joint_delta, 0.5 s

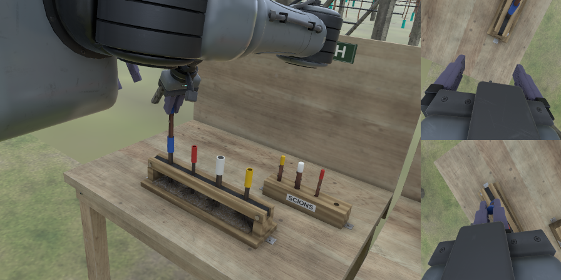R joints 80 9 -89 90 -62 -14 96, 474 135 267, 15 43 -89, 94 -35 -1, 13. L joints 71 70 -71 103 -74 11 48, 477 323 298, 11 -41 -91, -97 -25 0, 94. Torso joints 568. Base. Camera -220 -513 627, 73 53 -43, 61 -79 6

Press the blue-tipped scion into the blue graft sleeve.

R489499492495510493492487 L500501500502499500501500 T499 B500500500
